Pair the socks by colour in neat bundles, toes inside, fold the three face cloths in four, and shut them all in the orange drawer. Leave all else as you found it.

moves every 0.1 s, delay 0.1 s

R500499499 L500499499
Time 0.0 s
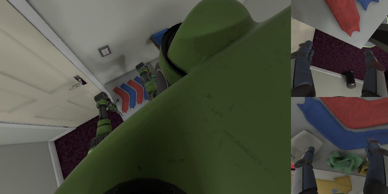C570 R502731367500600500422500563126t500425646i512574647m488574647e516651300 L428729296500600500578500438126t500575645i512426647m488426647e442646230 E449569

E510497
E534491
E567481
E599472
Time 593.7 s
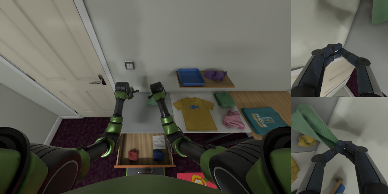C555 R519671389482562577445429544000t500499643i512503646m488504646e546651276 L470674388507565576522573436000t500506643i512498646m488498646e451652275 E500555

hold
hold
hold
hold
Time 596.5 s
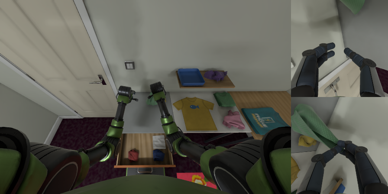C555 R519671389482562577445429544000t500499643i512503646m488504646e546652276 L472683380519569570465572439022t500520646i512481646m488481646e451654269 E500555

L501511488501519514500
L502510488501519514500
L502510488501519515500
L503511488501519515500
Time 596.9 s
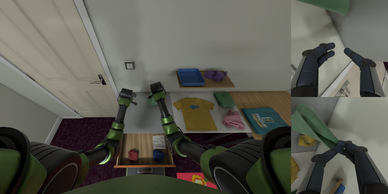C555 R519671389482562577445429544000t500499643i512503646m488504646e546651276 L472686376523571566442565450022t500520646i512481646m488481646e451655266 E500555

L503511489501519514500
L505511490503519513500
L507512491506519511500
L508513493508519510500
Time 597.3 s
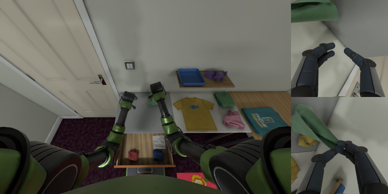C555 R519671389482562577445429544000t500499643i512503646m488504646e546652276 L473690373525574563426556464022t500520646i512481646m488481646e451656263 E500555

L509513494509519509500
L510513494510519509500
L511513495510520508500
L511513495511520508500
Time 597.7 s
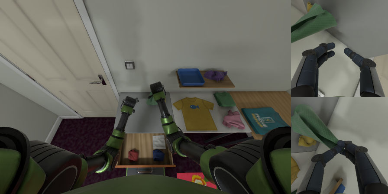C555 R519671389482562577445429544000t500499643i512503646m488504646e546652276 L477695372533570564414550490022t500520646i512481646m488481646e450657255 E500555

L511514495511520508500
L511514495511519509500
L511514495510519509500
L511513495510520509500
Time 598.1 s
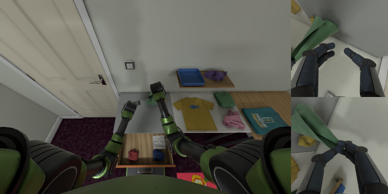C555 R519671389482562577445429544000t500499643i512503646m488504646e546651276 L480699371539566564410542512022t500520646i512481646m488481646e448658251 E500555

L511513495510520508500
L512513496510520508500
L513514497510519508500
L515515500511519508500
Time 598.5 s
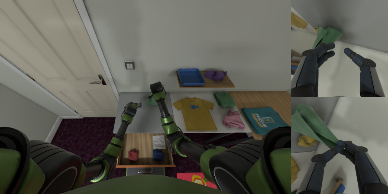C555 R519671389482562577445429544000t500499643i512503646m488504646e546651276 L485704370548563561413530539022t500520646i512481646m488481646e447658247 E500555

L519516504513518507500
L523517508514518506500
L527518511515518505500
L528519512515517504500
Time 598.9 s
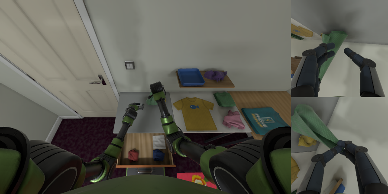C555 R519671389482562577445429544000t500499643i512503646m488504646e546651276 L491709372555559559420518557022t500520646i512481646m488481646e447658247 E500555

L528518513515517504500
L526516511514515503500
L522513509511512502500
L517510505507508501500
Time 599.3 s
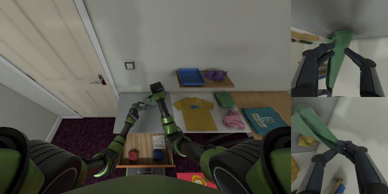C555 R519671389482562577445429544000t500499643i512503646m488504646e546651276 L500715376564552557432503573022t500520646i512481646m488481646e450657254 E500555

hold
hold
hold
hold
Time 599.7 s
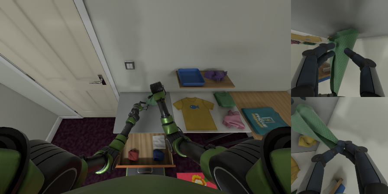C555 R519671389482562577445429544000t500499643i512503646m488504646e545651276 L503716377566550556435500576022t500520646i512481646m488481646e451657256 E500555

hold
L502497500
L504494500
L506490499
L508488499
